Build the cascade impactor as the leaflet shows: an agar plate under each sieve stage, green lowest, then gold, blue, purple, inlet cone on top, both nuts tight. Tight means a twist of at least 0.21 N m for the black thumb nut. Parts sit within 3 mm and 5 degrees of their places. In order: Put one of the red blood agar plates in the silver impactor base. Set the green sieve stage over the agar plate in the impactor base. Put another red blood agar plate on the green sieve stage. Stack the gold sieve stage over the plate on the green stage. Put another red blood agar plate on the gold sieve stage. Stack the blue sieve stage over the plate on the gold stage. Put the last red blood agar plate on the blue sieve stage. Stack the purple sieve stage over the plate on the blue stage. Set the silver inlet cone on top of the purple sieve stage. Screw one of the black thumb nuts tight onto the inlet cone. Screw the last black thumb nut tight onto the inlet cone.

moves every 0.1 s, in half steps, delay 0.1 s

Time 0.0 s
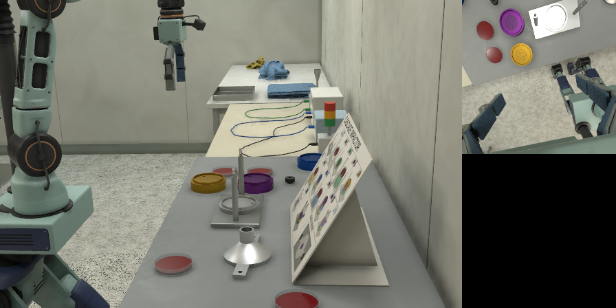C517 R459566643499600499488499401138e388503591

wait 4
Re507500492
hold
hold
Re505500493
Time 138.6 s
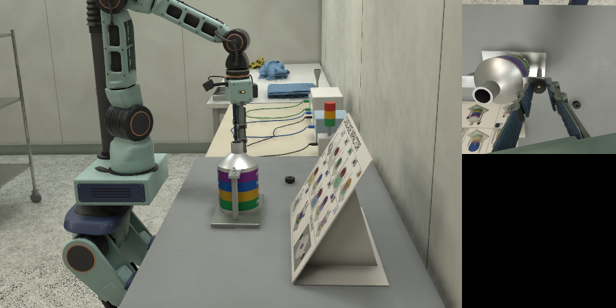C517 R501605630501600499496501600030e421503647

hold
hold
hold
hold
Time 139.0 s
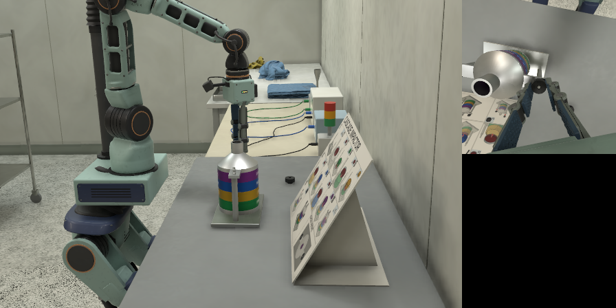C517 R501605630501600499467501595029e421503645

R500500500500500500490e503498510
Re503498510
R500500500500508500500
R500500500500514500500
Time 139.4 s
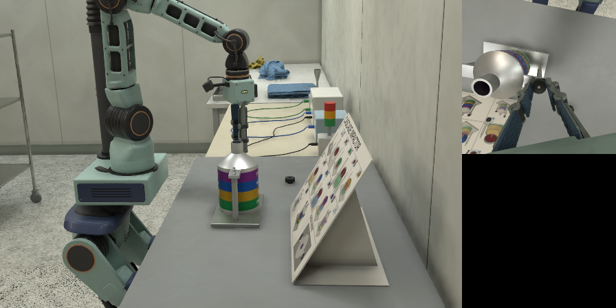C517 R501605630501600499469501595029e421503647

R500500500500512500500
hold
hold
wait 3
R500500500500504500500
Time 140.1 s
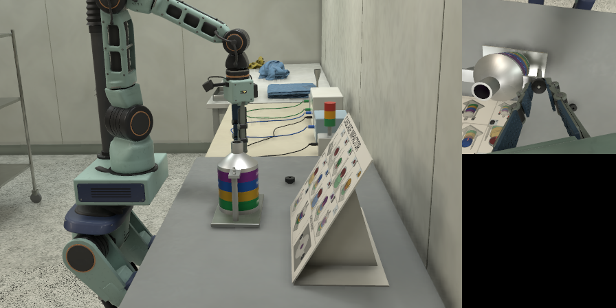C517 R502605630501600499474501597029e421503647

R500500500500524500500
R500500500500542500500
R500500500500534500500
hold
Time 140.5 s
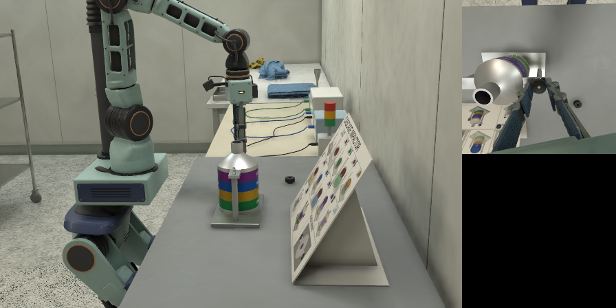C517 R501605630500600499492501600030e422503648

hold
R500500500500500500511
hold
hold
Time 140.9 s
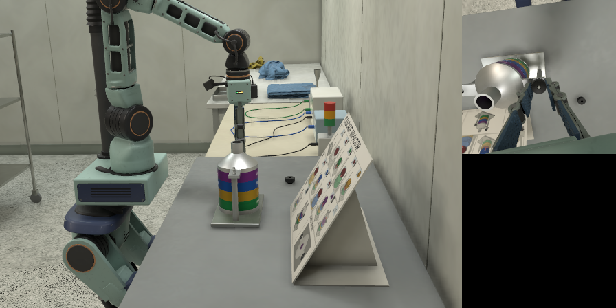C517 R501605630500600499495501600036e422503648

hold
R500500500500494500500
R500500500500456500500
R500500500500416500500e495502491
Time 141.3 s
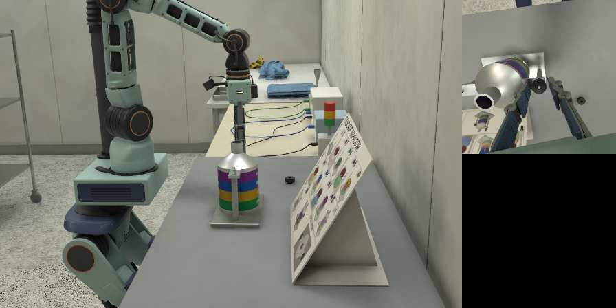C517 R501605630500600499489501599040e422503647

R500500500500398500500
R500500500500402500500
R500500500501438502500
hold
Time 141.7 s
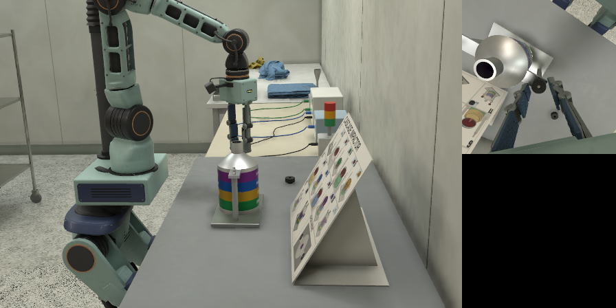C517 R501605630501600500428501569040e421503644

R500500500500498500500
hold
R500500500
R501500502500500500480
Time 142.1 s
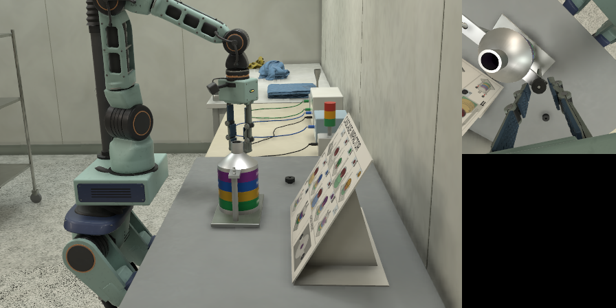C517 R501605630501600500425501566040e421503643

hold
hold
hold
hold
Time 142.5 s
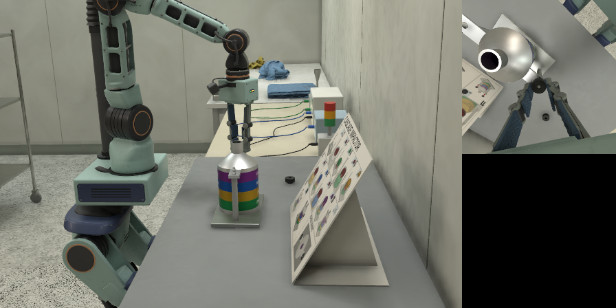C517 R502605630501600500425501566029e421503643

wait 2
R500500500500504500500
R500500500500528500500
R500500500500548500500
R500500500500536500500
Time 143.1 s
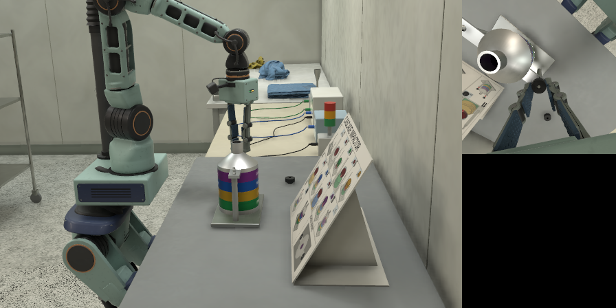C517 R502605630501600500434501575029e421503645

R500500500
R500500500500504500500
hold
hold
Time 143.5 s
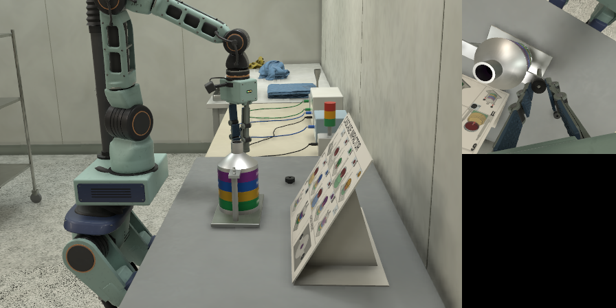C517 R502605630500600500443501582029e421503645

hold
R500500500500504500500
R500500500500520500500
R500500500500536500500e501498511
R500500500500528500500
hold
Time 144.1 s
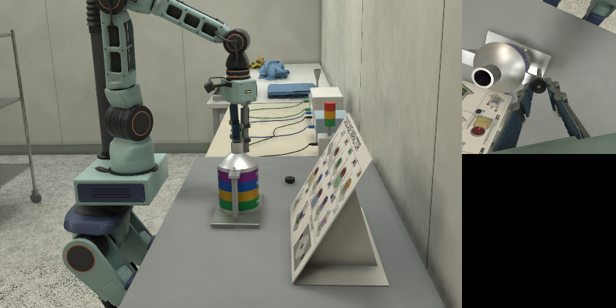C517 R502605630500600500457500590029e422503646

hold
hold
R500500500500506500500
R500500500499534498500
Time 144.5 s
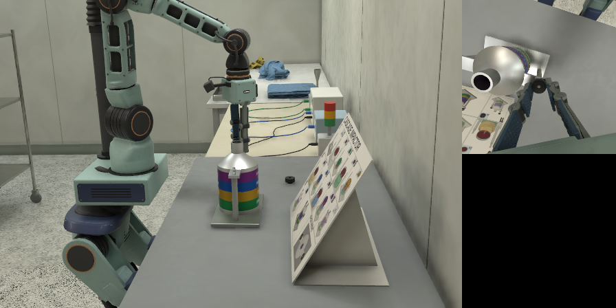C517 R502605630500600500458500591029e422503646

R500500500499558498500
R500500500500544500500
R500500500
R500500500500504500500
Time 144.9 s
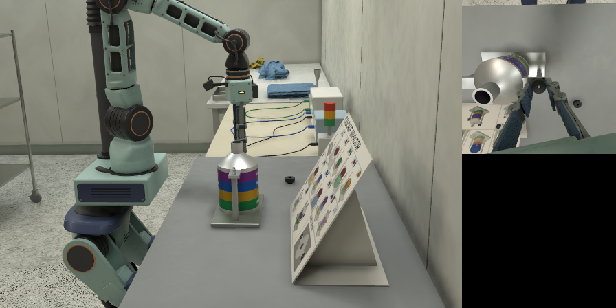C517 R502605630500600500486501599029e422503647

hold
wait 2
R500500500500504500500
R500500500500518500500
R500500500500530500500
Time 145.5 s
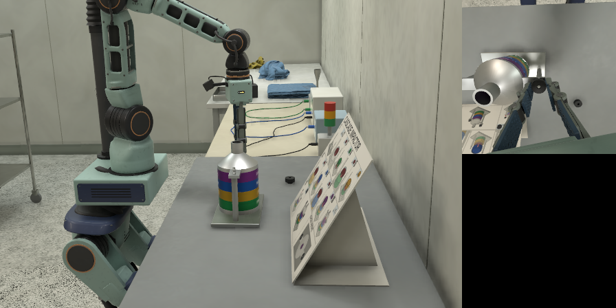C517 R502605630501600500487501599029e422503647

R500500500500522500500
R500500500500510500500
hold
hold
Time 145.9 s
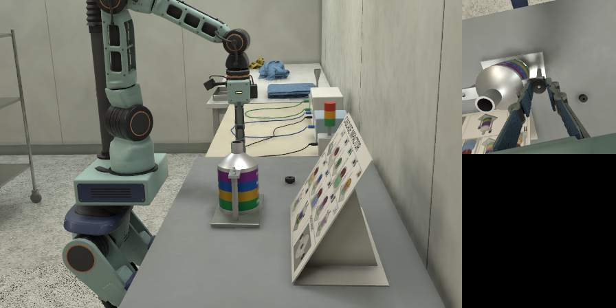C517 R502605630500600500501500600029e422503647

R500500500500500500521
hold
hold
hold
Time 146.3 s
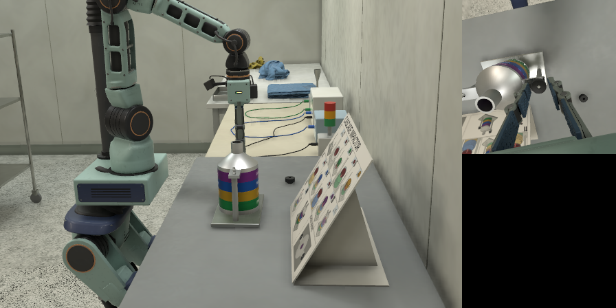C517 R502605630500600500501500600050e422503647

hold
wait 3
R502486504e496500502
R509470509
R524460521500490500500
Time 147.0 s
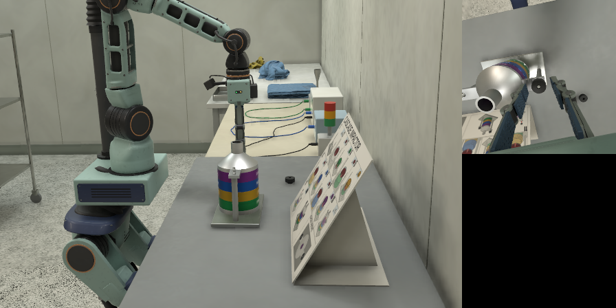C517 R502603630500600500501500600050e421503647

R539460536500478500500
R552472548500470500500
R555488550500466500500
R554506549501462502500
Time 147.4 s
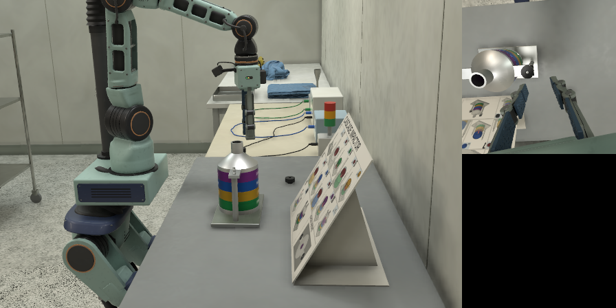C517 R511596638501600500484501599050e429503656

R552518545501462502500
R548528541500462500500
R543534539501464497500
R540536534501464497500
